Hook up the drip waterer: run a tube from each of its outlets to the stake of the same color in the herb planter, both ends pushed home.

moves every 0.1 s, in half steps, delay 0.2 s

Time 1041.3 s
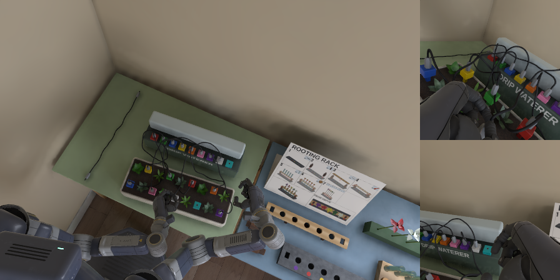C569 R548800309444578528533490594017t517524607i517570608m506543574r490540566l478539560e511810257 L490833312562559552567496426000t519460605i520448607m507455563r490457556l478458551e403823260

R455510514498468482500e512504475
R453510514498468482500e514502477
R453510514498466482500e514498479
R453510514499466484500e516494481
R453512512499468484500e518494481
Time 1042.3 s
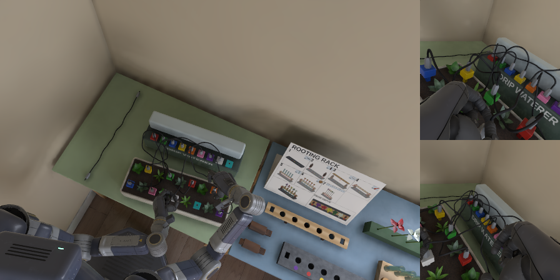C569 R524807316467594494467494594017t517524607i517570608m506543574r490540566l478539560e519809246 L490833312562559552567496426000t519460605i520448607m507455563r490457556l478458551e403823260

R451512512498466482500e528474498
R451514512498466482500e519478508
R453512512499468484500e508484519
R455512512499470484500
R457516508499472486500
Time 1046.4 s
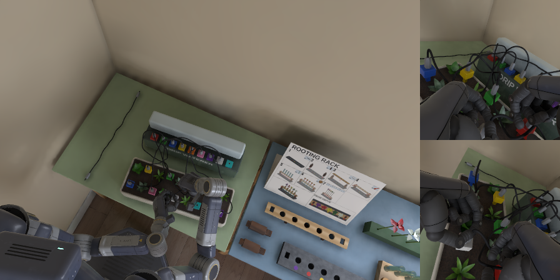C569 R503832315501598483424512564003t518532607i519558608m506543574r490540566l478539560e518811242 L490833312562559552567496426000t519460605i520448607m507455563r490457556l478458551e403823260

Rt500503499i500495499
Rt500503500i500496500
Rt500503500i501496499
Rt500503500i501496499
Rt500505500
hold
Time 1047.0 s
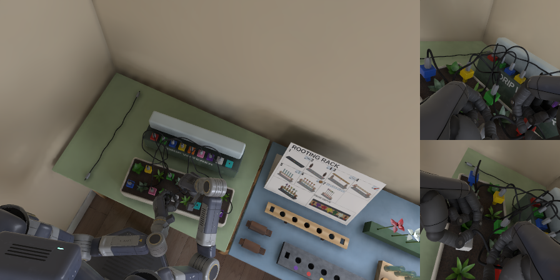C569 R503832315501598483424512564000t517537607i519551608m506543574r490540566l478539560e518811242 L490833312562559552567496426000t519460605i520448607m507455563r490457556l478458551e403823260

Rt500504497i500496497
Rt501513491i502487490m500500497r500500497l501500498
Rt503521485i504481484
Rt504524483i505479482m500500497r500500497l501500497
Rt503522485i504481484
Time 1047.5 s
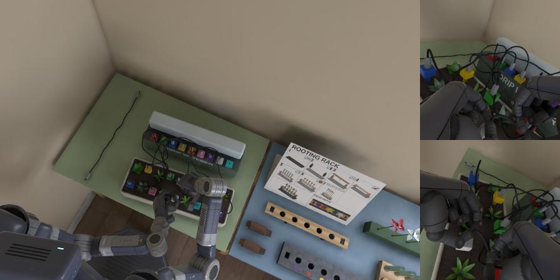C569 R503832315501598483424512564000t517538607i519551608m506543573r490540565l479539559e518811242 L490833312562559552567496426000t519460605i520448607m507455563r490457556l478458551e403823260

Rt502512491i502492491m500500501r500500501l500500501
Rt500498498i499506498m500500502r500500502
Rt500491500i498513499
Rt500489502i498513501m500500502r500500502l500500502
Rt500491501r500500502
Rt500497500i500503501r500500502
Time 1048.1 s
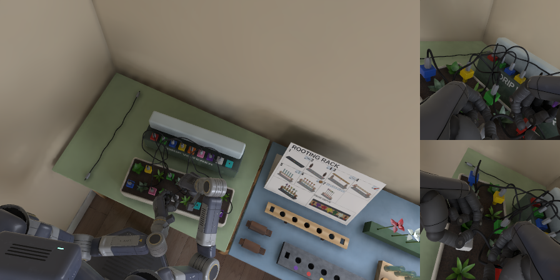C569 R503832315501598483424512564002t518534606i518559607m506543573r490540565l479539558e518811242 L490833312562559552567496426000t519460605i520448607m507455563r490457556l478458551e403823260

Rt500500499
Ri500499500
Rt500501500r499501501
hold
R496504502
R496506500
R496508500
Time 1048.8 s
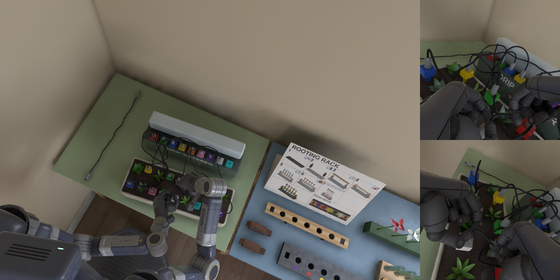C569 R503832315501598483424512564009t518530607i518565608m506543574r490540566l479539560e518811242 L490833312562559552567496426000t519460605i520448607m507455563r490457556l478458551e403823260

R496508500r500500501
R496508500
R498506500r501500501
hold
hold
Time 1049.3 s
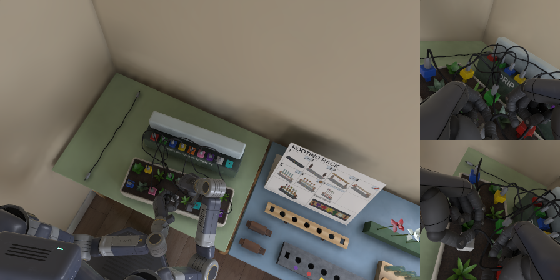C569 R502834315501599483424512564009t517530607i518564608m506543574r490540566l479539560e517812241 L490833312562559552567496426000t519460605i520448607m507455563r490457556l478458551e403823260

R498502500502498500500t500498500i500501500
R498500500508498499500i500501499
R498498500512496499500
R498496498516494499500r499501500e494508479
R498496498522492498500
R498494498526490496500
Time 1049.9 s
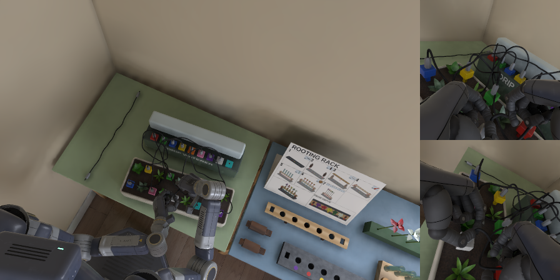C569 R502834315502599490423508563011t517528607i518565607m506543574r491540567l479539560e516814238 L490833312562559552567496426000t519460605i520448607m507455563r490457556l478458551e403823260

R498492496528490496500i500500501r500499500
R498494496532488497500
R496494498534488497500
R496492496534488497500
R498492496534488497500
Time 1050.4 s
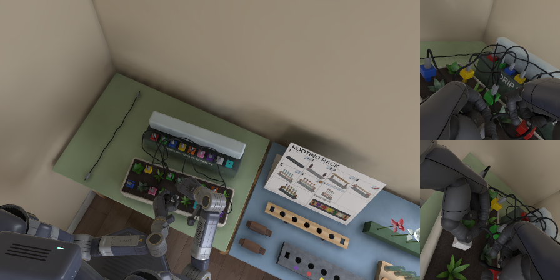C569 R502832315504599514417496556011t517528607i517566608m506543574r490540567l479539560e510818231 L490833312562559552567496426000t519460605i520448607m507455563r490457556l478458551e403823260

R498494498534488497500
R498494498532490497500
R498494496530490497500
R498494498528490496500
R498496498524492496500
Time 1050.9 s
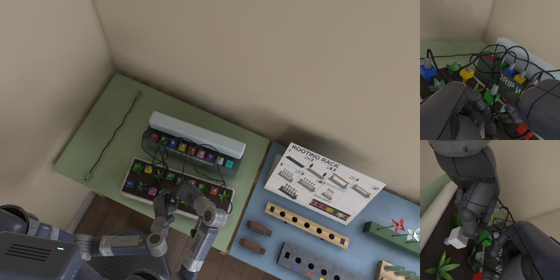C569 R502830316504589546412481543011t517528607i517566608m506543574r490540567l479539560e497824224 L490833312562559552567496426000t519460605i520448607m507455563r490457556l478458551e403823260

R498496498520492498500
R500496498516494499500
R500498500512496499500
R498500500508496499500
hold
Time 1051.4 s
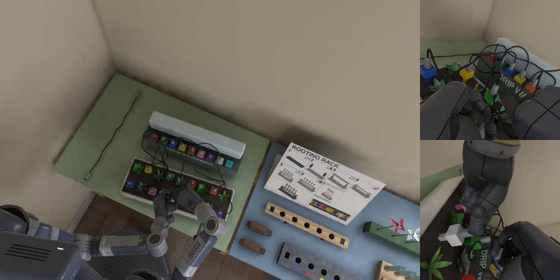C569 R502828316501576565408475532011t517528607i518566608m506543574r490540567l479539560e488827222 L490833312562559552567496426000t519460605i520448607m507455563r490457556l478458551e403823260

hold
hold
R500508500
R500520500
R500528504
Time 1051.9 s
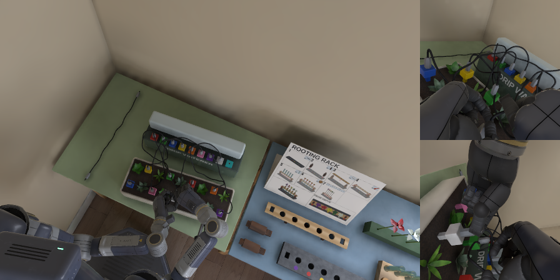C569 R502828316501574567408474529011t517528607i518566608m506543574r490540567l479539560e487827222 L490833312562559552567496426000t519460605i520448607m507455563r490457556l478458551e403823260

R499530506
R497524510
R497516512i500500499
R497508508
hold
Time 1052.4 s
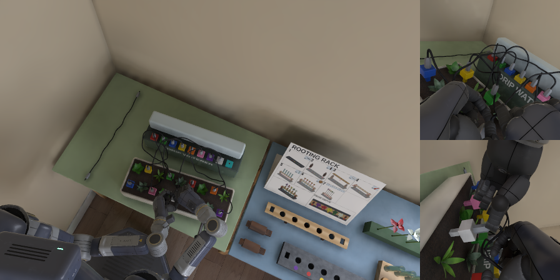C569 R502835318500574567408474529011t517528607i517566608m506543574r490540567l479539560e485827222 L490833312562559552567496426000t519460605i520448607m507455563r490457556l478458551e403823260

hold
Rt500504500i500496500
Rt500505500
Ri500495501
Ri501495500
Rt500501500i501495500
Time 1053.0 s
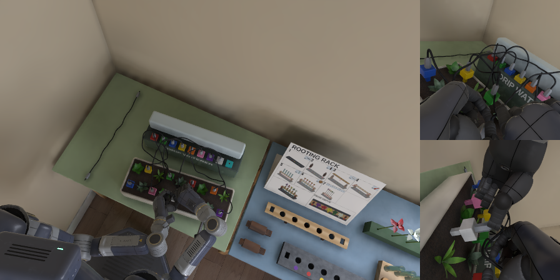C569 R502836318500574567408474529006t517532607i518563608m506543574r490540567l479539560e485827222 L490833312562559552567496426000t519460605i520448607m507455563r490457556l478458551e403823260

Rt500501500i501494500
Rt500502500i500495500
Rt500503500i500495500
Rt500503500i501494500
Rt500503499i501494499
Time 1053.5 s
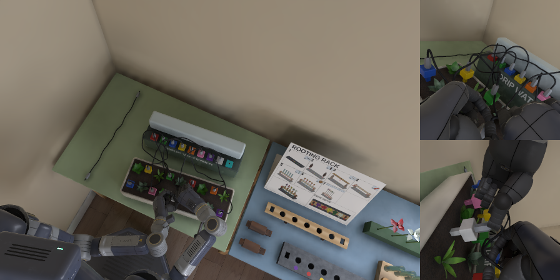C569 R502836318500574567408474529001t517534607i518557608m506543574r490540567l479539560e485827222 L490833312562559552567496426000t519460605i520448607m507455563r490457556l478458551e403823260

Rt500503500i501494499
Rt500503500i501495498
Rt500504500i501496498
Rt500505500
hold
Rt500505499i500497499
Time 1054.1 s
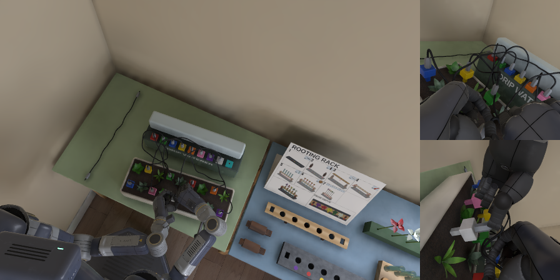C569 R502836318501574567408474529000t517539607i520551608m506543574r490540567l479539560e485827222 L490833312562559552567496426000t519460605i520448607m507455563r490457556l478458551e403823260

Rt500506499
hold
Rt501506499
Rt502507495i502493495m500500499r500501499l500500499
Rt503514490i503487490m500500497r500500497l500500497
R500500500t504520484i504481484l501500497
R502498498t506527477i504475477m500500497r500500497
R508496497t507528476i506474475m500500497r500500497l501501498
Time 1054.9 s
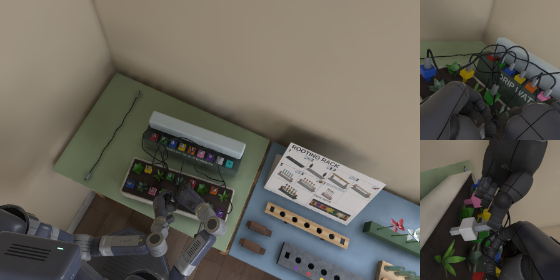C569 R502836318501574567408474529000t517542607i521551608m506543573r490540565l478539559e485827222 L490833312562559552567496426000t519460605i520448607m507455563r490457556l478458551e403823260

R514494497m500500497r500500497l501500498
R518492498t508527475m500500497r500500497l500500498e521496494
R518492498m500500497r500500497l500500498e523496494
R518494498m500500497l500500498e518496498
R518496498m500500497r500501497l500501498e516496499
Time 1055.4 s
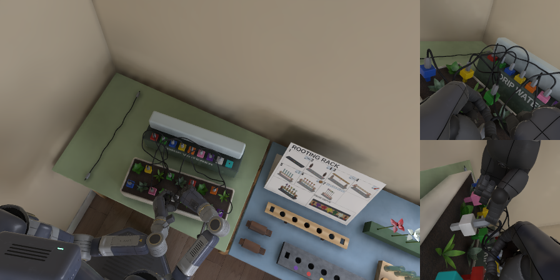C569 R505835318501574567408474529000t516544607i519552608m507543568r490540561l479540555e488827222 L490833312562559552567496426000t519460605i520448607m507455563r490457556l478458551e403823260

R516496499m500500497l500501498e516496499
R510496499m500501498l500501498e510498499
Rr500501499e502498498
Rm500501499l500501499
Rm500501499r500501499
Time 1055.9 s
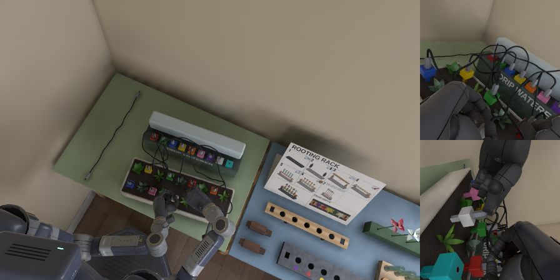C569 R510834317501574567408474529000t516544607i519552608m507544564r490541557l478541552e493826222 L490833312562559552567496426000t519460605i520448607m507455563r490457556l478458551e403823260

Rr499501499
Rr499501499
R504498500r500502499
R512498501
R518496502r500501500
R522496502
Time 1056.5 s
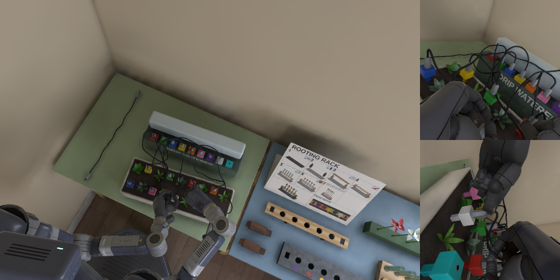C569 R511834318501574567408474529000t516544607i519552608m507545562r490543556l478542551e493825222 L490833312562559552567496426000t519460605i520448607m507455563r490457556l478458551e403823260

R524496504
R524494506
R524492506
R524492506
R515496507
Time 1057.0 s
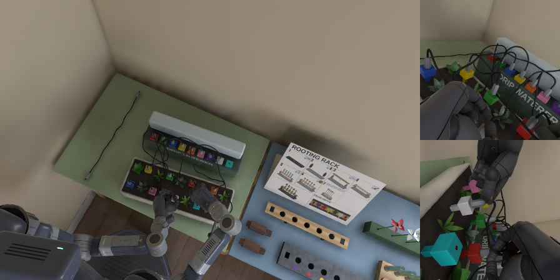C569 R516833319501574567408475529000t516544607i519552608m507545563r490543556l478542551e499824222 L490833312562559552567496426000t519460605i520448607m507455563r490457556l478458551e403823260

hold
R500498502
hold
R500498500
hold
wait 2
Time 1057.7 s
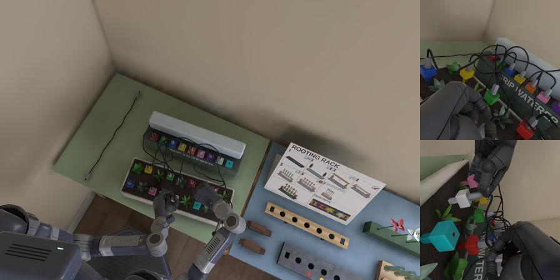C569 R519832320501574567408475529000t516544607i519552608m507545562r490543556l478542551e503822223 L490833312562559552567496426000t519460605i520448607m507455563r490457556l478458551e403823260

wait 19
L494514501t503475481i506525479
L494508501t501485491i503514489m500501504r500501502l501501503
L494502501t500502500i500497498m500500507r500501505l501502507
L494498499t499510501i498487500m500501510r500502505l500502505
L487496493t499512502i498486501l500501503
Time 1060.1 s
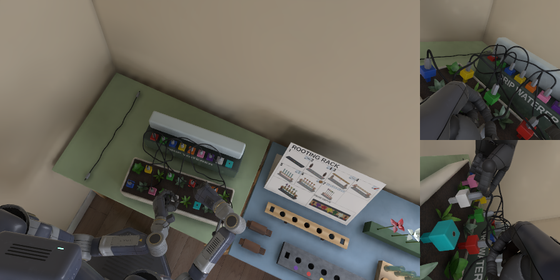C569 R519832320501574567408474529000t516544607i519552608m507545562r490543556l478542551e503822223 L490833312561560552567496426000t519460605i519448607m507456565r490457557l478459552e403823260

L477492484t499512501i498488501m500501504r500500502l500500502
L470484475500500500500t499505501i499496501m500500502r500500502
L464478471t499500500i500501500r500500502
L459464466t500498500i500502500r500500502l501500502
L455452462r500500502
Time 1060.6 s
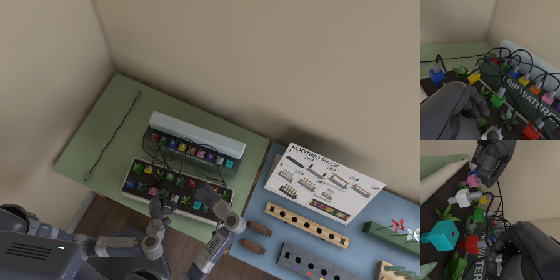C569 R519832320501574567408475529000t516544607i519552608m507545562r490543556l478542551e503822223 L485830308561560552567496426013t517473607i517434608m507456574r490458563l478461558e400824260

L447442457
L445438463500502502500r500501501
L450450502497512508500r500501501
L454466546495522514500
L461480577495528516500
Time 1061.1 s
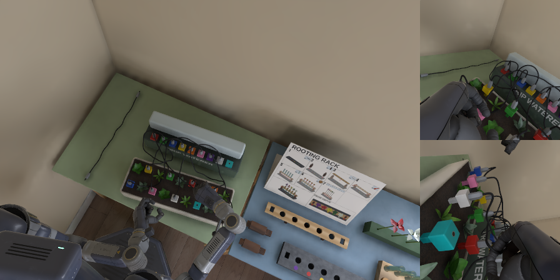C569 R519832320501574567408474529000t516544607i519552608m507545562r490543556l478542551e503822223 L473816299561561550565497424010t517471606i517435608m507456574r490459565l479461559e395825259

L468490588493530515500
L472492588493530515500
L477496584495528516500
L502518570497522512500e508500501
L530542553497512508500
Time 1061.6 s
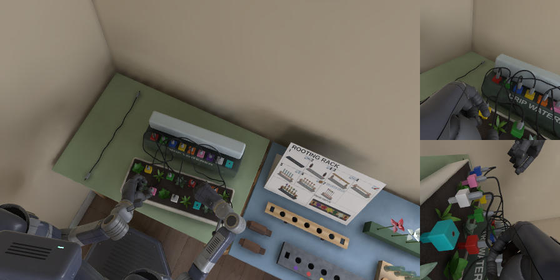C569 R519832321501574567408475529000t516544607i519552608m507545562r490543556l478542551e503822223 L464812319562573529543499410010t518471606i517435608m507456574r490460566l479461559e388828265

L543552532500506504500
L546550520
L541546514
L533538511
L525528508
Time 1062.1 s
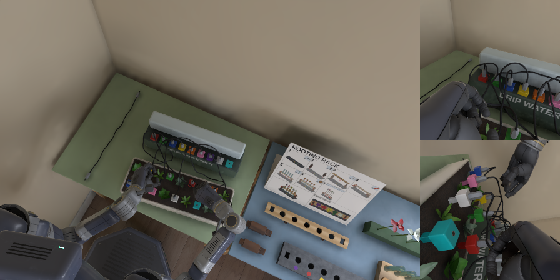C569 R519832320501574567408474529000t516544607i519552608m507545562r490543556l478542551e503822223 L473824331560577522535500406010t518471606i517435608m507456574r490460566l479461559e391827265

L518520506
L508510503r500500501
hold
Lm499500501
hold
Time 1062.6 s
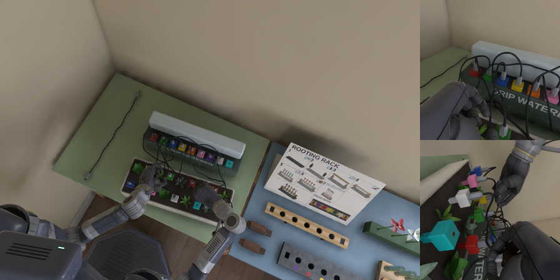C569 R519832320501574567408474529000t516544607i519552608m507545562r490543556l478542551e503822223 L478829333560577523535500406010t518471606i517435608m506457574r490460566l479461559e393827265

hold
L506502503t500499499i500502499
L514506505t500494498i501506498m500500498r500500498l500500499
L518506506t500498499i500502499m500500499r500501500l500501500
L518506506t501493498i501506498m500500498r500500498l500500498
L517506508t500502501i500498501m500500501r500500501l500500501
L515504507r500500501
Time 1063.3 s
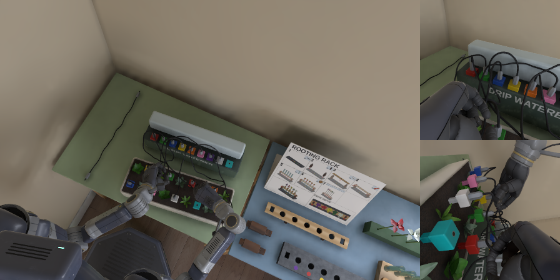C569 R519832320501574567408474529000t516544607i519552608m507545562r490543556l478542551e503822223 L481831334560577522535500406005t518467605i518438607m506457573r490460565l479461559e396826265

Lr500500502
L500500500r500500502
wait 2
Lt500496501i500504501
Lr500500499
Lt500496500i500505500
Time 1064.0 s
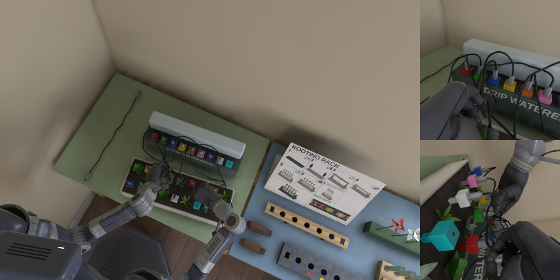C569 R519832320501574567408474529000t516544607i519552608m507545562r490543556l478542551e503822223 L484832335560577523535500406006t518469606i518438608m506457574r490460567l478461560e399825266

Lt500497500i501506500
Li501506500
Li501506500
Lt500498500i501506499
Lt500497500i501506499
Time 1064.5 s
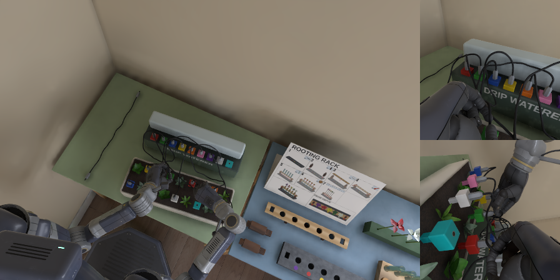C569 R519832320501574567408474529000t516544607i519552608m507545562r490543556l478542551e503822223 L484832335560577523535500406000t518464607i519446609m506457574r490460566l478461560e399825266

Li501505498
Lt500499499i500503498
Lt501486491i502514490m500500498r500499498l501500498
Lt503476483i505522481m500500497r500500497
Lt504471477i506526475r500500497l501500497
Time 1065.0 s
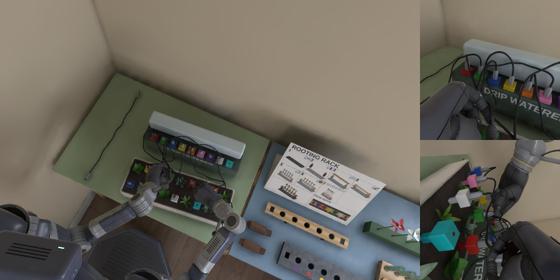C569 R519832320501574567408474529000t516544607i519552608m507545562r490543556l478542551e503822223 L484831335560577523535500406000t518464607i519448609m506457574r490460566l478461560e399825266

Lm500500497r500500497
Lm500500497r500500497l501500497
Lm500500497r500500497
L498500500m500500497r500500497l500500498
Lm500500497r500499497l500500498
L498504500500496500500m500500497l500500498
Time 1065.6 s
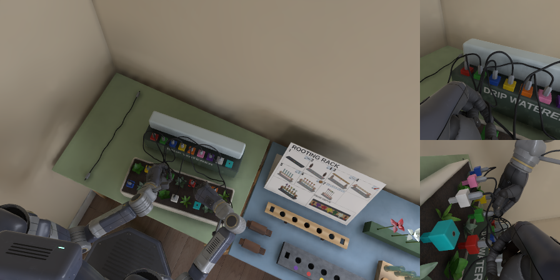C569 R519832320501574567408474529000t516544607i519552608m507545562r490543556l478542551e503822223 L484832335560577522535500406000t518462606i519448608m506457568r490460560l479461555e399825266

L498510498500486500500m500500497r500499498l500499498
L498516496500484500500
L496524498500500500500t504473479m500499498r499499499l500499499
L494528499500518502500r499499499l500499499
L494530503498526502500i506527478m500499499
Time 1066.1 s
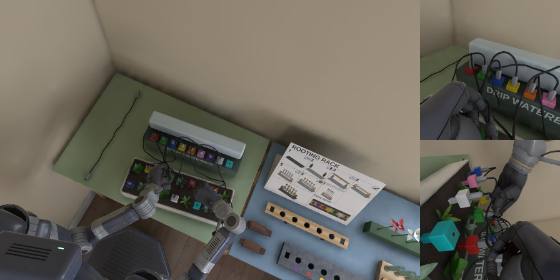C569 R519832320501574567408474529000t516544607i519552608m507545562r490543556l478542551e503822223 L485832335559576527542500409000t518461605i519448607m506456564r490459557l479460552e400825265

L492532503498520504500t504474481r500499499l500499499
L492530501498500504500r500499499
L490530499498480504500
L492526497498474504500i506526479
L492524497498480504500
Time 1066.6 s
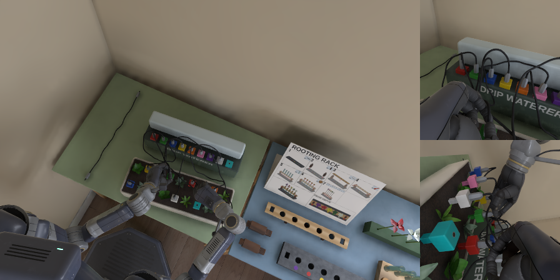C569 R519832320501574567408474529000t516544607i519552608m507545562r490543556l478542551e503822223 L485833335563575521532500405000t519461604i520448606m506455563r490457556l478458551e396826266

L494522499498498504500
L494520501498514504500
hold
hold
L494518501
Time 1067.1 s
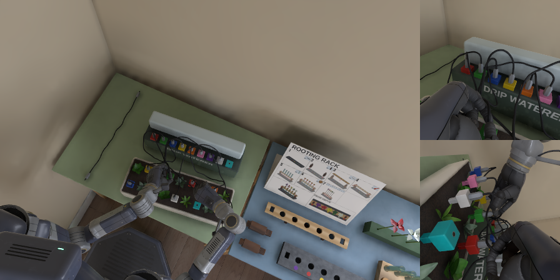C569 R519832320501574567408475529000t516544607i519552608m507545562r490543556l478542551e503822223 L485833335561576523536500407000t518461604i519448606m506455563r490457556l478458551e398825266

L494514501t503477485i505523483m500500501r500500501l500500501
L494508499t501490494i502509493m500501505r500502503
L494502499t500504502i499493500m500501508r500502506l501502504
L490498497t499509502i498488501m500501506r500502509l501502507
L469494489t499511503i498486502r500501508l501502506
L451494482500502500500t499510501i499491501m500500502r500500506
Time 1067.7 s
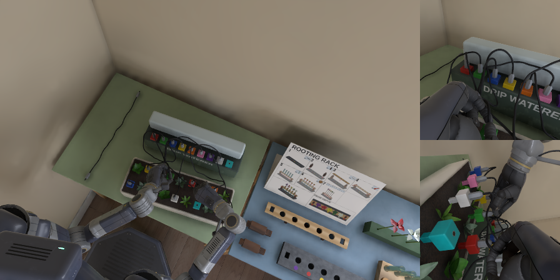C569 R519832320501574567408474529000t516544607i519552608m507545562r490543556l478542551e503822223 L485833335560576523536500407000t518462604i519447606m506457567r490459559l478459553e398825266

L463494485t500503500i500498500m500500502r500500502l500500502
Lt500499500m500500504l500500501
Lt500498500
Lr500500499
hold
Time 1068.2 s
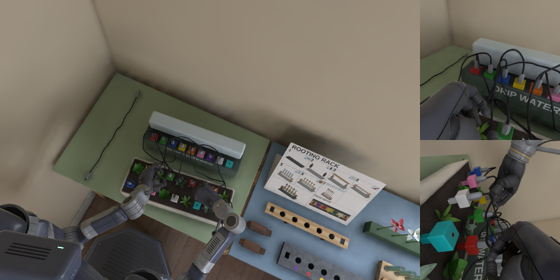C569 R519832320501574567408475529000t516544607i519552608m507545562r490543556l478542551e503822223 L477832333560577522535500406011t518472607i518435608m506457572r490460567l479461559e391827266

hold
hold
Lr500500499
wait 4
Lr500500499
hold
hold
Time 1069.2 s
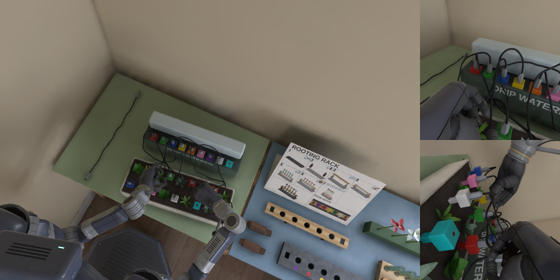C569 R519832320501574567408474529000t516544607i519552608m507545562r490543556l478542551e503822223 L478832332560577522535500406010t517471607i518435608m506457574r490460566l479461559e392827266

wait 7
R490498495
R483498492t505518485i504482484m500499502r500499501l500499501
R477500490t501496499i499505498m500499506r500498505l501498505
R475500490t499476503i496525502m500499510r500499506 Lr500501500
R477502492t499471504i495530503m500501508r500499505l501498507
R478502494t499475503i496530502m499500508
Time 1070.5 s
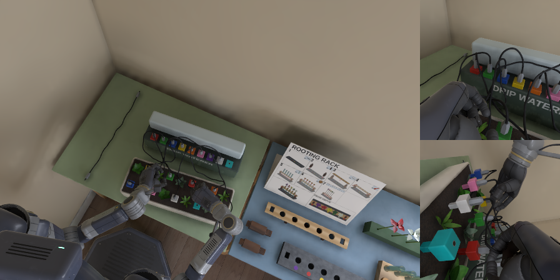C569 R516832319501574567408474529000t516542606i519554607m507544566r490542559l478540554e500823223 L478832332560577522535500406010t517471607i518435608m506457574r490460566l479461559e392827266

R482500494i498511500m500500504r500500502 L498500500
R485498493i500501500m500499502r500500502
R490498495m500500499r500500502
Ri500497500 Lr500499500
R497492494r500499501
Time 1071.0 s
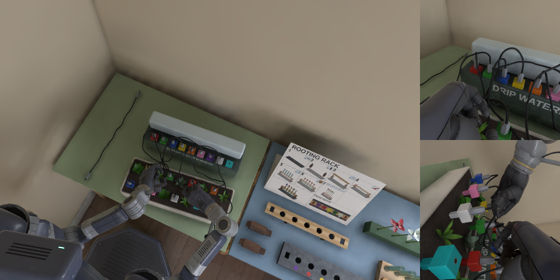C569 R512833317501574567408474529034t515514610i515582610m506544575r490541564l479539559e495825222 L478832333560577522535500406010t517471607i518435608m506457574r490460566l479461560e392827266

R495484488i500499500r500499501
R492474479
R490466473r500500501
R495456467
R499448464
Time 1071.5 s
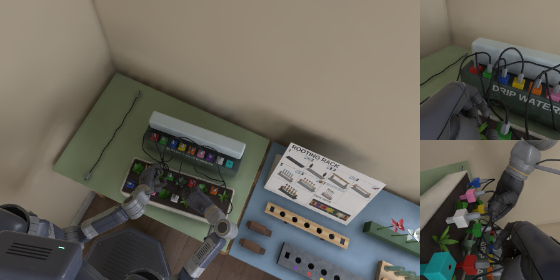C569 R511828313501574567408475529033t515514610i515580611m506544574r490540566l479539559e493826221 L478832333560577522535500406010t517471607i518435608m506457574r490460566l479461560e392827266

R501450464e515494489
R501456466e515494487
R500462472
R500468480
R499482490
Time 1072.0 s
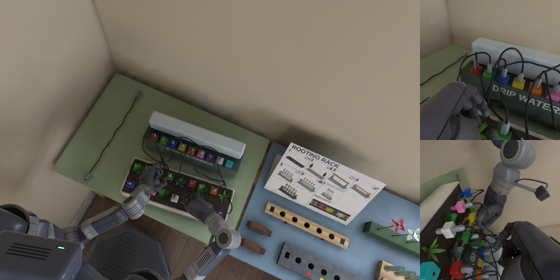C569 R511816305501574567408474529033t515514610i515580611m506544574r490540566l479539559e495825219 L478832333560577522535500406010t517471607i518435608m506457574r490460566l479461560e392827266

R498494496
Lr500501500
hold
Rt501503497i501496497 L496496498t500501500i500499500
R496498502500504504500t502511497i502488497 L488490495
R494496505499508508500 L481482492
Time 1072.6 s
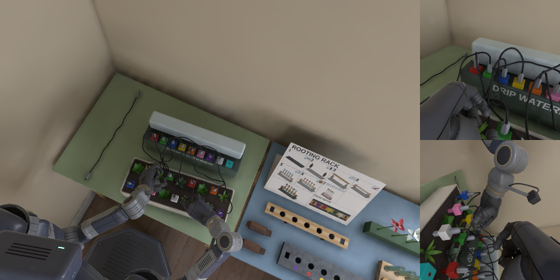C569 R512813303501574567408474529033t515514610i515580610m506544574r490540566l479539559e497824219 L478832333560577522535500406010t517471607i518435608m506457574r490460566l479461560e392827266

R493494509499510510500t502509499i501494500 L471472489t500501500
R493492513499514512500t500501499i500496500 L463464485r500500499
R491490515499518516500 L453454482
R490490517498522520500 L445446483500498500500r500499500
R490490521498524524500t500503500i500499500 L436442495499494506500
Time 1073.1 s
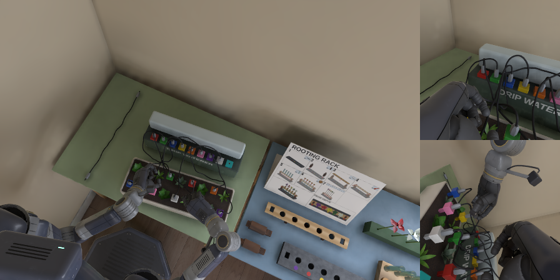C569 R511812306500575566414467538016t517525606i517568608m506544574r490540566l479539559e495825219 L471825330560577522535500406012t517472607i518434608m506457574r490460566l479461560e389828266

R490488523500524524500t500501500 L431440510497490512500e529496492
R490488523500526524500t501504499i501494498m500500499r500500499l500500499 L431450532496484518500e559488493
R490490521498526526500t501502500i500499500m500500501r500499500l500501500 L436462549496478524500e576482499
R490488521498526526500t501504499i501496498m500500499r500500499l500500499 L435470555494474528500e580476509
R490488523498526524500t500501501i499503501m500500501r500500501l500500501 L434474548490476527500
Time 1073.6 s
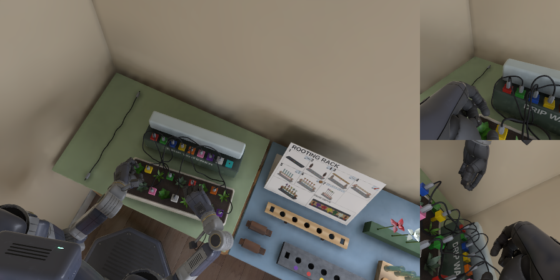C569 R508809312498576565435450557013t517526606i518564607m506544573r490540566l479539559e488827221 L453811333550583526544502410012t517472607i518434608m506457574r490460566l479461560e393827265

R488488523498526524500 L430480542490476527500
R488488523498526526500 L428484538488476525500
R488488521498526526500t500499500i500501500 L429494532486478525500e542478522
R490488521498526524500 L428504526484478523500e537478509
R490488521498526524500 L428514518484478523500e536478499
